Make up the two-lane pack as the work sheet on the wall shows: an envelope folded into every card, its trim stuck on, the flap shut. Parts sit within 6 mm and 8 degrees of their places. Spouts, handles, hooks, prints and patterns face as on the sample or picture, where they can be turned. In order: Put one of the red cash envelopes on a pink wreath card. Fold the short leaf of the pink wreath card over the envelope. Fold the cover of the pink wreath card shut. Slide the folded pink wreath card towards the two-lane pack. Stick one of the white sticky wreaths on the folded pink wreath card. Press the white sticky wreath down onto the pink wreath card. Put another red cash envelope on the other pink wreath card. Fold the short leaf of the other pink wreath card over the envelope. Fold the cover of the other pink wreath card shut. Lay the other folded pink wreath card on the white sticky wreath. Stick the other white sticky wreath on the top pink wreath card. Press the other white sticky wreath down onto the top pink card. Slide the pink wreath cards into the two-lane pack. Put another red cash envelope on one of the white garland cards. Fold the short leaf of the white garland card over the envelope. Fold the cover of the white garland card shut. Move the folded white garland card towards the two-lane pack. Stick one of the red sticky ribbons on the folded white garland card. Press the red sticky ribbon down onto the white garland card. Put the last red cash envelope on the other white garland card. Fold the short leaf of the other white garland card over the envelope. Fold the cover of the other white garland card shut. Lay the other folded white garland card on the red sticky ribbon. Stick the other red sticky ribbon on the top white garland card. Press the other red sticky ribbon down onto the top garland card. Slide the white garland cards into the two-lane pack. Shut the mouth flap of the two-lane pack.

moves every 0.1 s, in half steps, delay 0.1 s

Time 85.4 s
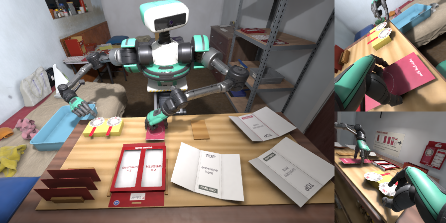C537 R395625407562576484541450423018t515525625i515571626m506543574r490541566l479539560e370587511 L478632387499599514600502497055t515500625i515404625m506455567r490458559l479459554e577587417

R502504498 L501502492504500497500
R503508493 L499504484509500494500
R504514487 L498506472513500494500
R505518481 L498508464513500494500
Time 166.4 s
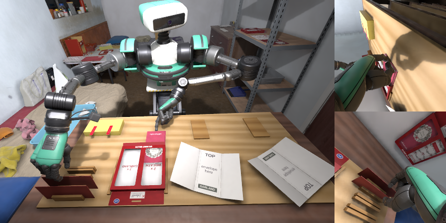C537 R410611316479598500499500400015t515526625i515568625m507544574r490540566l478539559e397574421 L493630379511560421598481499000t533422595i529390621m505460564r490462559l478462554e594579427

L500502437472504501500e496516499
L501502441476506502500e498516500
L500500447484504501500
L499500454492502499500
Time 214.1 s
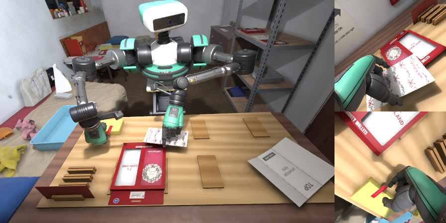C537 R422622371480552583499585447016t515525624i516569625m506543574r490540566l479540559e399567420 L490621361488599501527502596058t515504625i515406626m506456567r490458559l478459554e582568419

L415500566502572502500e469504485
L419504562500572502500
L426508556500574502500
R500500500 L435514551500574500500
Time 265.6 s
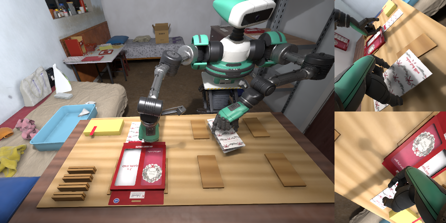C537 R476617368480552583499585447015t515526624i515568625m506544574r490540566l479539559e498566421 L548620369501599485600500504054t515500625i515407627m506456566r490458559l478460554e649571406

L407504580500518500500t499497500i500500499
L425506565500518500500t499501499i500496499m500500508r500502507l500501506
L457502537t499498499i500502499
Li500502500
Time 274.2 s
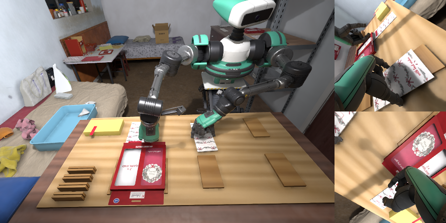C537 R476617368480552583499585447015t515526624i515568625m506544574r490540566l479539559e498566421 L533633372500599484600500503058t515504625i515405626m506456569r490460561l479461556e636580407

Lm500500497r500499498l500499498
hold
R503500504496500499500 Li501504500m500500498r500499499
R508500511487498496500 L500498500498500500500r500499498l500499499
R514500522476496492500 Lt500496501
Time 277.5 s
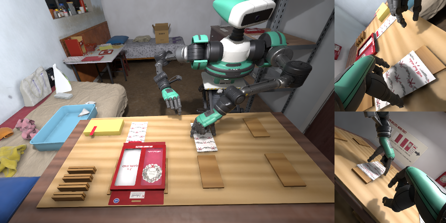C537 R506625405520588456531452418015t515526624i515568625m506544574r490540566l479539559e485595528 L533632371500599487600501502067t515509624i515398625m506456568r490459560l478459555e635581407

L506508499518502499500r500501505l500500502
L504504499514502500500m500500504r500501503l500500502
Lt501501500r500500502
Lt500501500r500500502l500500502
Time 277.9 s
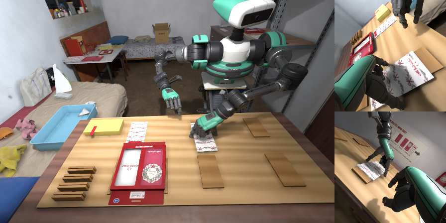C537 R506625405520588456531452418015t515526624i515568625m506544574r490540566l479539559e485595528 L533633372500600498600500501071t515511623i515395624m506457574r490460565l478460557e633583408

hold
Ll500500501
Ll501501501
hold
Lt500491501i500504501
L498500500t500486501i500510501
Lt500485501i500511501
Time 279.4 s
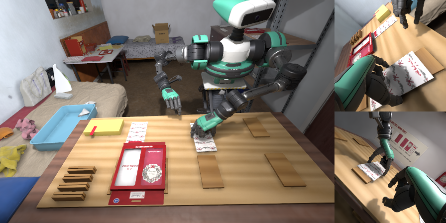C537 R506625405520588456531452418015t515526624i515568625m506544574r490540566l479539559e485595528 L533633372500600497600500501055t515500624i515404625m506456570r491460562l479461556e632583408

Li500509501m500500497r500499498l500499498
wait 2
L500496500r499499499
L500492500
L500488500
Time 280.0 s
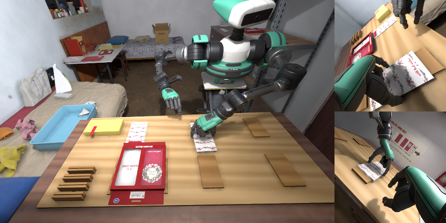C537 R506625405520588456531452418015t515526624i515568625m506544574r490540566l479539559e485595528 L533633372500600497600500501055t515500624i515404625m506456567r490459560l479460554e632583408

L500488502
L500490500
hold
hold
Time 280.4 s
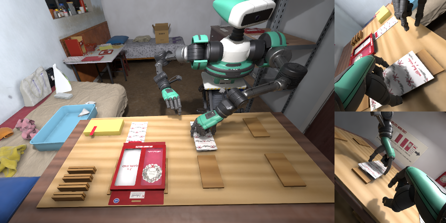C537 R506625405520588456531452418015t515526624i515568625m506544574r490540566l479539559e485595528 L533631372500600497600500501055t515500624i515404625m506456567r490459559l478460554e632582408

hold
L500496502
L500490500
L502482500
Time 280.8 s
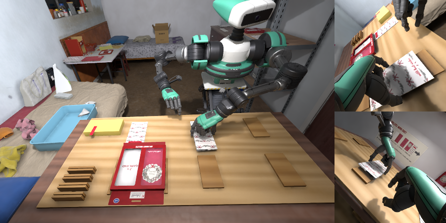C537 R506625405520588456531452418015t515526624i515568625m506544574r490540566l479539559e485595528 L533630372500600497600500501055t515500624i515404625m506456567r490459559l478460554e632582408

L504476499500500502500
L508470501502500502500
L514468498504500501500
L518466499506500501500
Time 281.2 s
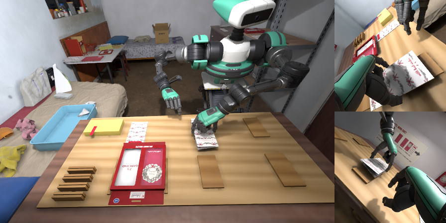C537 R506625405520588456531452418015t515526624i515568625m506544574r490540566l479539559e485595528 L534625372499600499600501501055t515500624i515404625m506456567r490459559l478460554e634580407

L518468499507500503500
L518468501507500503500
L518470499506500501500
L514476500504500501500
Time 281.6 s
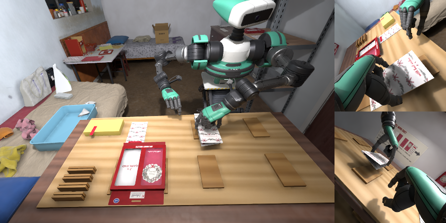C537 R506625405520588456531452418015t515526624i515568625m506544574r490540566l479539559e485595528 L538619372498600503600502501055t515500624i515404625m506456567r490459559l478460554e637578407

L510484500
hold
L502496500502500500500
hold
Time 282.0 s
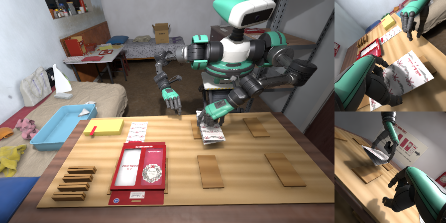C537 R506625405520588456531452418015t515526624i515568625m506544574r490540566l479539559e485595528 L539617372497600504600503501055t515500624i515404625m506456567r490459559l478460554e639578407

hold
hold
hold
hold
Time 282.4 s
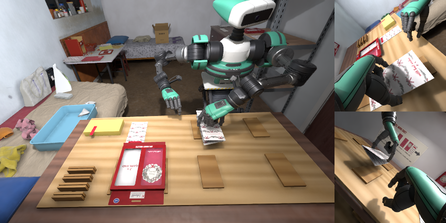C537 R506625405520588456531452418015t515526624i515568625m506544574r490540566l479539559e485595528 L539617372497600505600503501055t515500624i515405625m506456567r490459559l478460554e638578407

hold
hold
hold
L497502505498500500500
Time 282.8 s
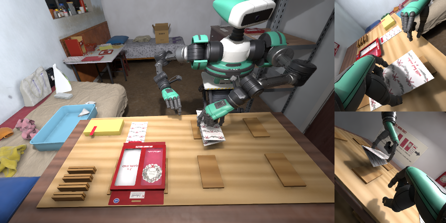C537 R506625405520588456531452418015t515526624i515568625m506544574r490540566l479539559e485595528 L539617372497600505600503501054t515500624i515405625m506456567r490459559l478460554e638578407

L493504507
L490510514496500499500
L487516520496500499500t500494500i500505501e500494500
L484520527493500497500t500496500i500503500e500494500
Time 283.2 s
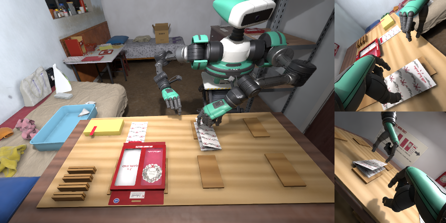C537 R506625405520588456531452418015t515526624i515568625m506544574r490540566l479539559e485595528 L537618374498600503600502501043t516492625i515412626m506456567r490459559l478460554e638578407

L485514523t500499499i500502499m500500508r500501507l500501506
L490508514
Lt500499500m500500506
Lt500501500i500501500
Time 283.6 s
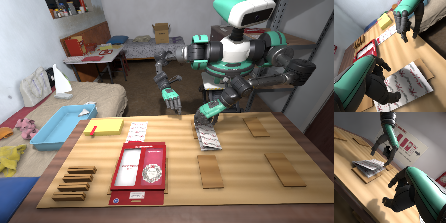C537 R506625405520588456531452418015t515526624i515568625m506544574r490540566l479539559e485595528 L535621377499600500600501501039t516490624i515415625m506457574r490460566l478461560e638578407

Lt500502500i500499500
L508500501t500508500i500494500
L519502503498500498500t500513500i500488500
L535504506t500516500i500485500
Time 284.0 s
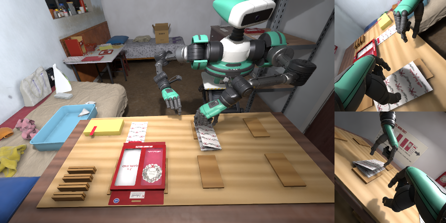C537 R506625405520588456531452418015t515526624i515568625m506544574r490540566l479539559e485595528 L537621377499600500600501501049t515497625i515409625m506457574r490460566l478461560e639578407

L548504508497500496500t500515499i500486499
L556508507i500491498
L552512508497500496500
L537518506i500498499
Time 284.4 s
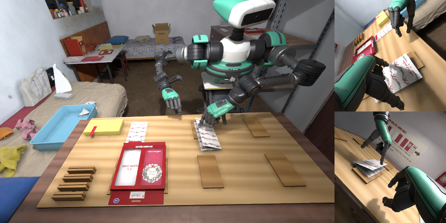C537 R506625405520588456531452418015t515526624i515568625m506544574r490540566l479539559e485595528 L547623379501600498600499502070t515511623i515396624m506457574r490460566l478461560e650578406

L521524503
L506528501e506506501
L496528501
L492522501
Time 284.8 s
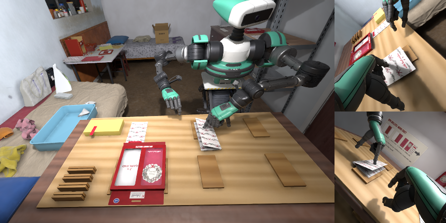C537 R506625405520588456531452418015t515526624i515568625m506544574r490540566l479539559e485595528 L549628379501600498600499502069t516512623i515398625m506457574r490460566l478461560e652580406

L494520501
L498514498
L500510498
hold
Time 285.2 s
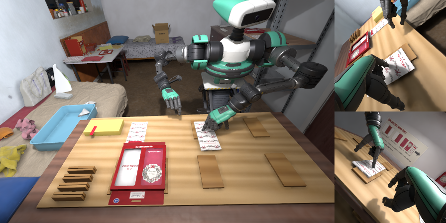C537 R506625405520588456531452418015t515526624i515568625m506544574r490540566l479539559e485595528 L548631379502600498600499501069t516512623i515398625m506457574r490460566l478461560e651581406

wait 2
L498498502
L496492501
L491484497
L480482491
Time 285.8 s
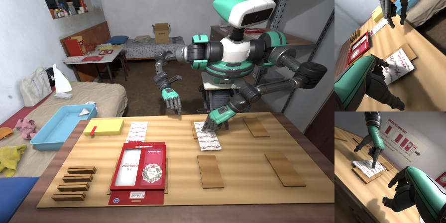C537 R506625405520588456531452418015t515526624i515568625m506544574r490540566l479539559e485595528 L548631379501600498600499502069t516512623i515398625m506457574r490460566l478461560e650581406

L466486487
L455496483
L454504481
L463510482
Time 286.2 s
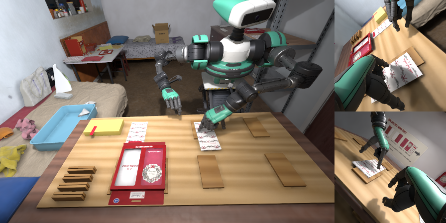C537 R506625405520588456531452418015t515526624i515568625m506544574r490540566l479539559e484595528 L541629376502600498600498501069t516512623i515398625m506457574r490460566l478461560e641581407

L471508486
L485506492
L493502497
hold
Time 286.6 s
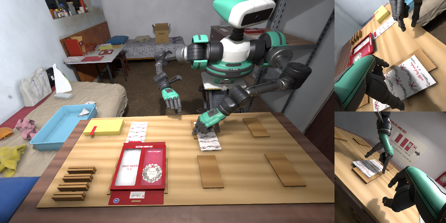C537 R506625405520588456531452418015t515526624i515568625m506544574r490540566l479539559e484595528 L536630374502600498600498501069t516512623i515398625m506457574r490460566l478461560e636582407

hold
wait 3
L502500500
hold
hold
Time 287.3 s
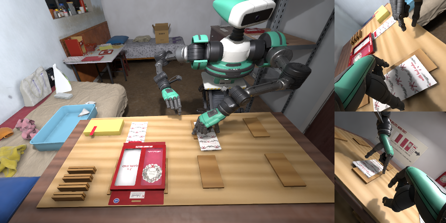C537 R506625405520588456531452418015t515526624i515568625m506544574r490540566l479539559e485595528 L536630373501600498600499501069t516512623i515398625m506457574r490460566l478461560e636582407

L500498500
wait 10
L502504500499500508500
L502506498500500514500
L502510498500500512500
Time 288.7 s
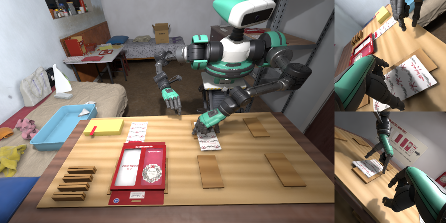C537 R506625405520588456531452418015t515526624i515568625m506544574r490540566l479539559e484595528 L536631373497600498600503501069t516512623i515398625m506457574r490460566l478461560e638584407

L498508498
L492508501
L488504502499500496500
L488504500501500492500
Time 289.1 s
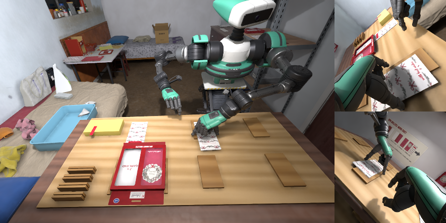C537 R506625405520588456531452418015t515526624i515568625m506544574r490540566l479539559e485595528 L534632373495600498600505501069t516512623i515398625m506457574r490460566l478461560e637585408

L490504500500500490500
L492504501
L494502501499500496500
hold
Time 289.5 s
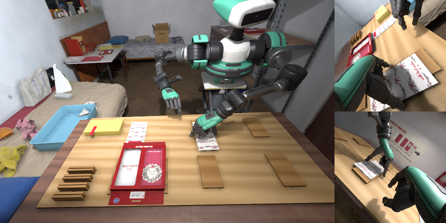C537 R506625405520588456531452418015t515526624i515568625m506544574r490540566l479539559e484595528 L533633373500600498600500501069t516512623i515398625m506457574r490460566l478461560e633584408

hold
hold
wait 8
Lt500492501i500503500
Lt500486501i500509500
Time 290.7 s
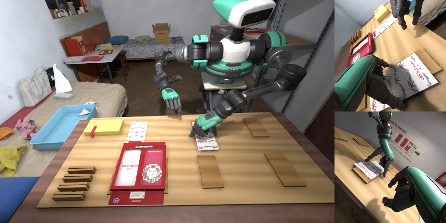C537 R506625405520588456531452418015t515526624i515568625m506544574r490540566l479539559e485595528 L533633373501600498600499501067t516510623i515400625m506457574r490460566l478461560e633584408

Lt500485501i500510500
L500500500500500498500t500487500
Lt500497501i500499501m500500499r500500499l501500499
Lt499497501i500502502m500500497r500500497l501500498
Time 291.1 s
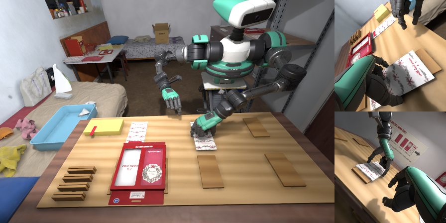C537 R506625405520588456531452418015t515526624i515568625m506544574r490540566l479539559e485595528 L533633373501600498600499501055t516500624i515402625m506457574r490460566l478461560e632584408

Lt499496501i500506502l501500497
Lt500493500i500510500m500500497r500500497
Lm500500497r500500497l500500498
Li500506500m500500497l500500498
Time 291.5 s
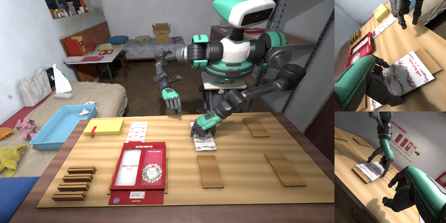C537 R506625405520588456531452418015t515526624i515568625m506544574r490540566l479539559e485595528 L533633373501600497600499501055t515501624i515405625m506457570r490460562l479461557e632584408

Lr500499498
Lm500499498l500499498
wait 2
L500496500
L500494500e500490498
